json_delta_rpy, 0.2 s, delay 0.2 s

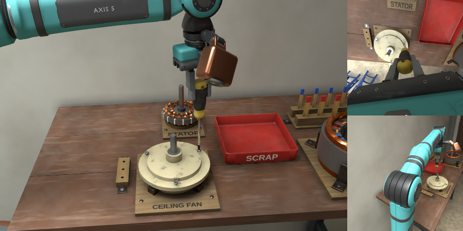R 671 329 233, 4 -4 -100, 77 64 0, 31. Camera 841 -394 639, -26 80 -53, 95 30 -3

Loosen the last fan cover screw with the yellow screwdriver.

{"arm": {"position": {"x": -0.1, "y": 0.5, "z": -3.0}, "rotation": {"roll": 0.0, "pitch": -0.2, "yaw": -20.9}, "grip": 0.20}}
